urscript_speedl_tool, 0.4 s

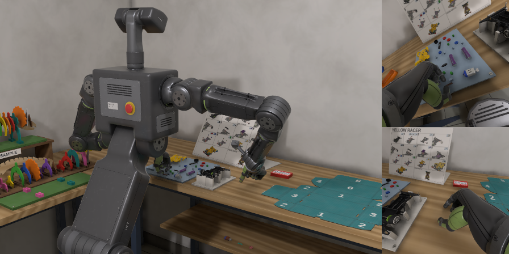R 221 622 1707, -35 80 48, 68 -14 72, 17, tips 15 24 124, 15 69 125, 6 44 75, -10 40 66, -22 39 60. L -123 658 1863, 11 99 -7, -53 0 -85, 4, tips 18 -33 107, 18 -61 108, 6 -44 74, -10 -40 66, -21 -39 60. Base. Camera 664, 0 23 97, 100 0 0

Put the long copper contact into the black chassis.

speedl(in_tool([0.000, 0.000, 0.000, 0.00, 0.00, 0.00]), a=5) # right
rq_move(210) # right
set_thumb([0.000, 0.000, 0.000]) # right
set_index([0.000, 0.000, 0.000]) # right
set_middle([0.000, 0.000, 0.000]) # right
set_ring([0.000, 0.000, 0.000]) # right
set_little([0.000, 0.000, 0.000]) # right
speedl(in_tool([0.000, -0.004, 0.002, 0.00, 0.00, 0.00]), a=5) # left
rq_move(244) # left
set_thumb([0.000, 0.000, 0.000]) # left
set_index([0.000, 0.000, 0.000]) # left
set_middle([0.000, 0.000, 0.000]) # left
set_ring([0.000, 0.000, 0.000]) # left
set_little([0.000, 0.000, 0.000]) # left
set_base([0.000, 0.000, 0.000])
